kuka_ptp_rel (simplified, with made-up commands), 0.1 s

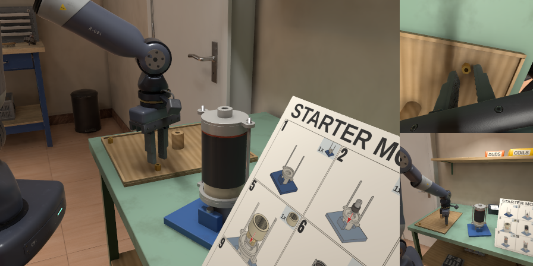R joints -19 21 101 0 58 -127, 409 122 44, 0 0 -100, -57 -82 0, 24. Torso joints 423. Camera 577 -656 394, -9 93 -35, 100 9 -1

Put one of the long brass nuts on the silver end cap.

PTP_REL {A1 -0.04, A2 0.48, A3 0.24, A4 0.00, A5 -0.72, A6 0.04}
GRIP(22.5)
